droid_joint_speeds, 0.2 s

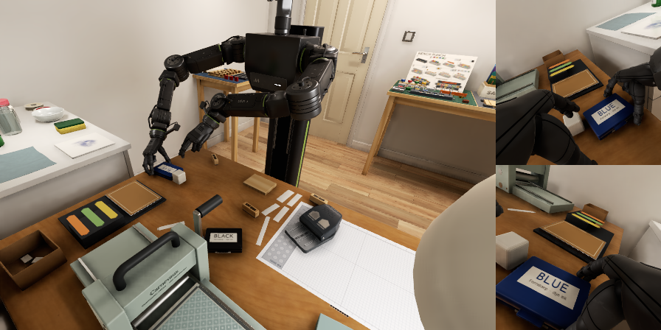R joints 73 40 -106 79 60 -17 56, 608 -139 13, -1 36 -93, 98 19 6, 81, tips 13 -8 104, 20 86 105, 6 87 106, -8 34 55, -18 33 50. L joints 78 22 -101 103 32 -64 112, 523 -44 97, 4 -35 -93, -99 -11 0, 81, tips 13 9 103, 20 -88 105, 5 -88 105, -9 -34 55, -18 -32 50. Torso joints 686. Base. Camera 992 608 520, -66 -53 -53, -65 76 4

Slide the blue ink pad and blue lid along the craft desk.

[0.05, 0.02, -0.05, 0.00, 0.11, 0.02, -0.08, 0.19, 0.001, 0.059, 0.011, -0.001, -0.028, 0.006, 0.004, -0.017, 0.005, 0.000, 0.000, 0.000, 0.000, 0.000, 0.000, 0.00, 0.00, 0.00, 0.00, 0.00, 0.00, 0.00, 0.00, 0.000, 0.000, 0.000, 0.000, 0.000, 0.000, 0.000, 0.000, 0.000, 0.000, 0.000, 0.000, 0.000, 0.000, 0.000, 0.000, 0.000, 0.000, 0.00]
